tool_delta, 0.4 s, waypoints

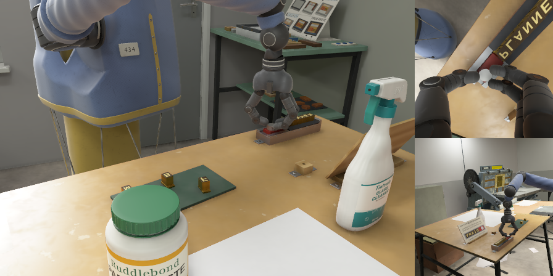R 200 411 1012, 7 100 6, 94 -4 -35, 17, tips 0 -19 158, 15 20 162, -15 20 161. Base. Camera 456, 1 41 91, 100 -2 0

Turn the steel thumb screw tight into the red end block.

R499500500499500493499t500498500i500501500 B500500500
